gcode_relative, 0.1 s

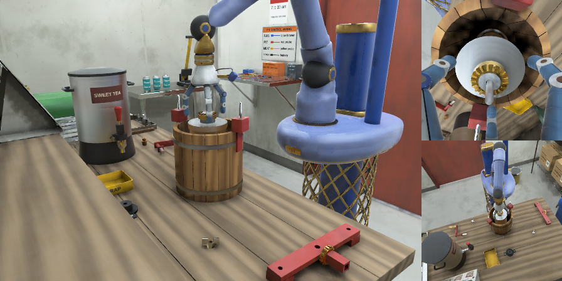R 458 -129 1036, -1 0 -100, 100 -1 -1, 118, tips 0 -67 147, 58 34 147, -58 33 147. Base. Camera 1057 656 1266, -59 -75 -31, -78 62 -2

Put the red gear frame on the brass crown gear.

G91 G1 X0.0 Y0.0 Z11.0 A0.0 B0.0 C0.0 S118.3
